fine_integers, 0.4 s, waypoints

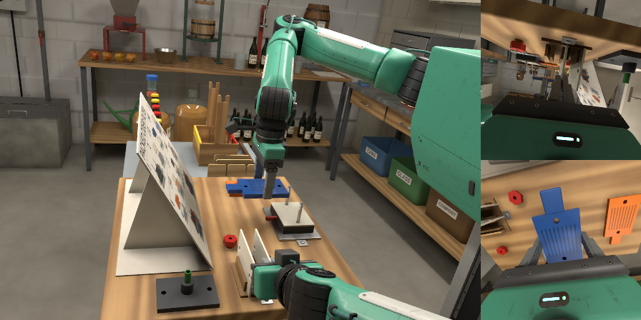R 482 -178 107, 0 0 -100, 6 -100 0, 79. L 520 82 75, 5 -91 -42, 100 6 -1, 3. Camera 708 642 529, -18 -90 -39, -98 15 10
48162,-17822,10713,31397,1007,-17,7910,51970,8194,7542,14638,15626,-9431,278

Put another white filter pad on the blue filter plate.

44472,-17498,12106,28886,12320,-11,6924,51951,8182,7547,14654,15617,-9438,0
